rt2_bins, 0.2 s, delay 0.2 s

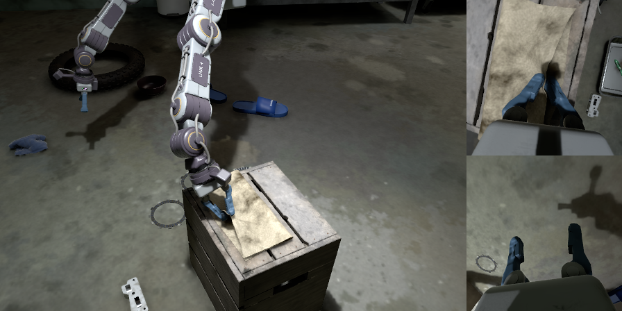R 488 -27 239, 24 0 -97, 0 -100 0, 72. L 223 734 318, -28 49 -82, 96 9 -27, 1. Base. Camera 417 1260 928, -29 -72 -62, -93 37 0

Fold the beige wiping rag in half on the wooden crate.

0 128 128 128 128 128 128 0 128 128 128 128 128 128 215 128 128 128
